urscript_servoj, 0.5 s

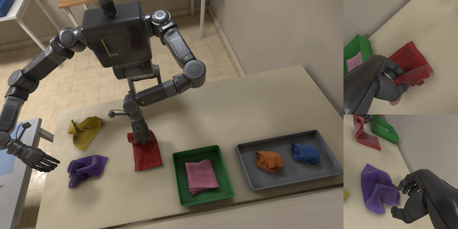R joints 55 64 -55 64 126 -64 -75, 521 -419 127, 14 21 -97, 53 81 26, 39, tips 15 20 124, 21 74 125, 4 74 125, -12 75 121, -28 77 109. L joints 80 22 -95 102 52 -81 89, 453 19 95, -19 -1 -98, -98 -6 19, 4, tips 19 -40 123, 24 -59 126, 4 -58 125, -12 -53 122, -28 -55 109. Torso joints 326. Base. Camera 824 210 910, -50 -2 -87, 14 99 -10
servoj([0.9569, 1.1174, -0.9596, 1.1178, 2.1917, -1.1142, -1.3160]) # right
rq_move(152) # right
set_thumb([0.015, 0.020, 0.124]) # right
set_index([0.021, 0.074, 0.125]) # right
set_middle([0.004, 0.074, 0.125]) # right
set_ring([-0.012, 0.075, 0.121]) # right
set_little([-0.028, 0.077, 0.109]) # right
servoj([1.4043, 0.3809, -1.6637, 1.7820, 0.9066, -1.4198, 1.5460]) # left
rq_move(245) # left
set_thumb([0.019, -0.040, 0.123]) # left
set_index([0.024, -0.059, 0.126]) # left
set_middle([0.004, -0.058, 0.125]) # left
set_ring([-0.012, -0.053, 0.122]) # left
set_little([-0.028, -0.055, 0.109]) # left
set_torso([0.326])
set_base([0.000, 0.000, 0.0000])

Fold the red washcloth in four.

servoj([0.9571, 1.1187, -0.9594, 1.1196, 2.1918, -1.1142, -1.3149]) # right
rq_move(151) # right
set_middle([0.004, 0.075, 0.125]) # right
set_little([-0.027, 0.077, 0.109]) # right
servoj([1.4127, 0.3094, -1.6070, 1.4468, 1.1499, -1.3647, 1.2515]) # left
rq_move(255) # left
set_thumb([0.020, -0.068, 0.109]) # left
set_index([0.020, -0.041, 0.118]) # left
set_middle([0.005, -0.049, 0.121]) # left
set_ring([-0.012, -0.052, 0.122]) # left
set_little([-0.028, -0.054, 0.109]) # left
set_base([0.000, 0.000, -0.0001])
